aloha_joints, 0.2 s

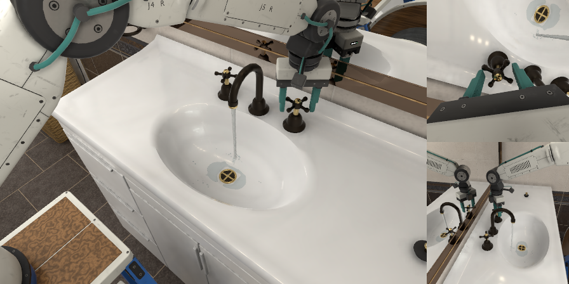R joints 107 47 70 0 64 -51, 23 -743 908, 0 1 -100, 82 57 0, 60. Camera -225 -200 1413, 49 -48 -73, -76 -65 -8
[1.859, 0.814, 1.217, -0.004, 1.116, -0.892, 0.55]

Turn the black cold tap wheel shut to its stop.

[1.859, 0.814, 1.216, -0.004, 1.116, -0.901, 0.18]
